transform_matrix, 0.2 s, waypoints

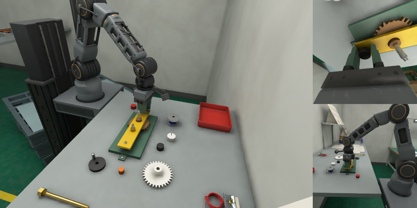R 430 -142 61, -1 0 -100, -15 -99 0, 32. Base. Camera 621 -750 482, -19 83 -53, 97 25 5
matrix: 0.989 -0.145 -0.010 0.430 -0.145 -0.989 0.000 -0.142 -0.010 0.001 -1.000 0.061; gripper: 0.032
base: 0.000 0.000 0.000

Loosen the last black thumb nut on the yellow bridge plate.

matrix: 0.990 -0.144 -0.010 0.430 -0.144 -0.990 0.000 -0.142 -0.010 0.001 -1.000 0.061; gripper: 0.000
